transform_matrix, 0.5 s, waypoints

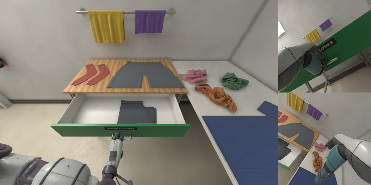R 554 -460 717, 0 0 -100, 100 0 0, 119, tips 21 -14 152, 30 130 154, 6 130 155. L 499 114 34, 70 0 -71, -71 0 -70, 4, tips 21 -48 152, 28 -72 154, 6 -73 154. Base. Head 0 42. Camera 236 0 674, 74 0 -67, 0 -100 0
right matrix: 0.000 1.000 0.001 0.554 1.000 0.000 0.001 -0.460 0.001 0.001 -1.000 0.717; gripper: 0.119; thumb: 0.021 -0.014 0.152; index: 0.030 0.130 0.154; middle: 0.006 0.130 0.155
left matrix: 0.002 -0.714 0.700 0.499 -1.000 0.001 0.005 0.114 -0.004 -0.700 -0.714 0.034; gripper: 0.004; thumb: 0.021 -0.048 0.152; index: 0.028 -0.072 0.154; middle: 0.006 -0.073 0.154
base: 0.000 0.000 0.000
head: 0.000 0.734

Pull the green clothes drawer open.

right matrix: 0.000 1.000 0.001 0.553 1.000 0.000 0.000 -0.461 0.000 0.001 -1.000 0.717
left matrix: -0.005 -0.714 0.700 0.482 -1.000 0.006 0.000 0.115 -0.004 -0.700 -0.714 0.035; gripper: 0.000; thumb: 0.025 -0.075 0.140; index: 0.029 -0.051 0.145; middle: 0.007 -0.063 0.150
